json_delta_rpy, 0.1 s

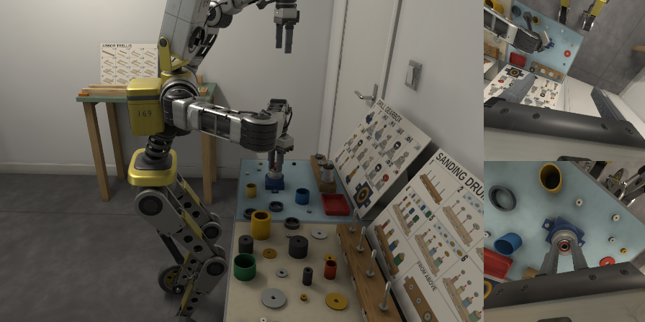R 359 -183 73, 0 0 -100, -56 83 0, 24. L 401 -47 452, 0 0 -100, 0 100 0, 110. Base. Camera 83 -1243 613, 13 89 -43, 99 -15 0

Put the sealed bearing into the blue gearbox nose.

{"right": {"grip": 0.41}}
